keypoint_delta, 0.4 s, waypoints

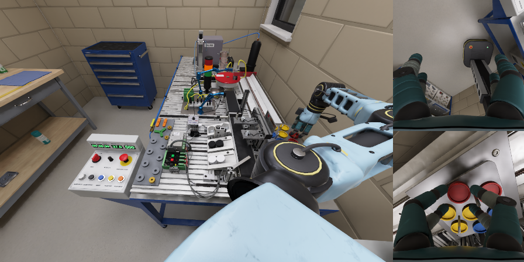R 513 480 464, 0 100 0, -54 0 -84, 34, tips 19 -24 131, 19 26 131, -19 27 131, -19 -26 131. L -445 266 -68, 0 100 0, 70 0 72, 112, tips 19 66 131, 19 -66 131, -19 -66 131, -19 66 131. Base. Head -46 46. Camera 571, 0 72 70, 100 0 0

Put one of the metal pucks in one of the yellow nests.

R462405502497500496502500503t499501499i500495499m500495499r500504499 L499500499501500501501501501 B500500500
